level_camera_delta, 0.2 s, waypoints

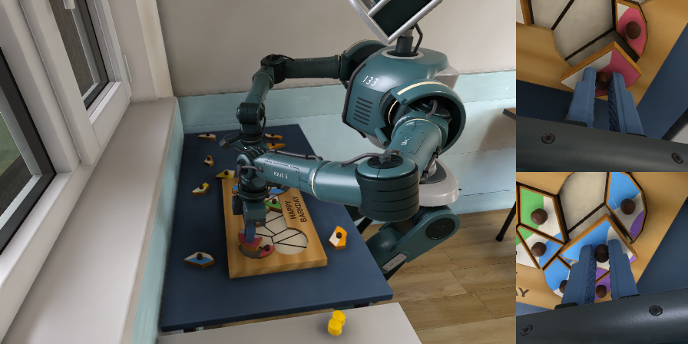R -37 578 867, -1 100 0, -64 0 77, 14. L -42 579 600, -11 99 -2, 19 0 -98, 14. Base. Camera 656, -2 55 84, 100 4 0

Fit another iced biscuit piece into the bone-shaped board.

R500501500500500500497 L500501500500500500497 B500500500
